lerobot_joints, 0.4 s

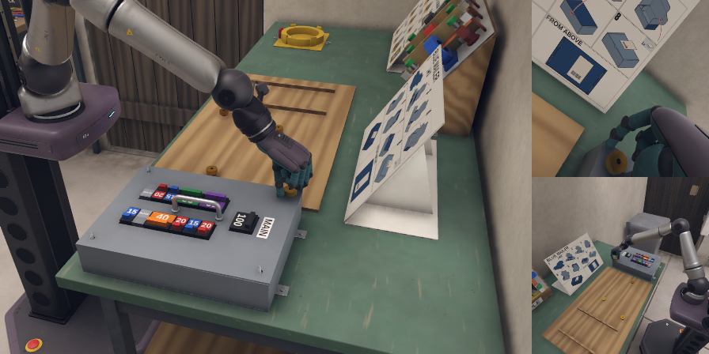R joints 34 45 30 82 -27 23 3, 681 -118 88, 0 0 -100, 100 0 0, 8, tips -1 31 125, 30 63 125, 7 44 69, -10 42 61, -21 41 56. Torso joints 670. Base. Camera 844 -919 672, -21 80 -56, 96 26 1
{"j1.pos": 34.1, "j2.pos": 44.8, "j3.pos": 30.2, "j4.pos": 82.1, "j5.pos": -26.5, "j6.pos": 22.7, "j7.pos": 3.2, "grip.pos": 8, "thumb_x.pos": -1.2, "thumb_y.pos": 30.6, "thumb_z.pos": 124.9, "index_x.pos": 30.4, "index_y.pos": 63.0, "index_z.pos": 125.3, "middle_x.pos": 6.8, "middle_y.pos": 43.7, "middle_z.pos": 69.4, "ring_x.pos": -9.9, "ring_y.pos": 42.3, "ring_z.pos": 61.5, "little_x.pos": -21.2, "little_y.pos": 40.8, "little_z.pos": 56.0, "t1.pos": 670.3, "forward.pos": 0.0, "left.pos": 0.0, "turn_left.pos": 0.0}

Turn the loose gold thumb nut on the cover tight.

{"j1.pos": 34.1, "j2.pos": 44.9, "j3.pos": 30.2, "j4.pos": 82.1, "j5.pos": -26.6, "j6.pos": 22.7, "j7.pos": 3.2, "grip.pos": 0, "thumb_x.pos": 14.2, "thumb_y.pos": 48.6, "thumb_z.pos": 122.4, "index_x.pos": 22.5, "index_y.pos": 44.4, "index_z.pos": 119.7, "middle_x.pos": 6.8, "middle_y.pos": 44.2, "middle_z.pos": 69.0, "ring_x.pos": -9.9, "ring_y.pos": 42.3, "ring_z.pos": 61.5, "little_x.pos": -21.2, "little_y.pos": 40.9, "little_z.pos": 55.7, "t1.pos": 670.3, "forward.pos": 0.0, "left.pos": 0.0, "turn_left.pos": 0.0}
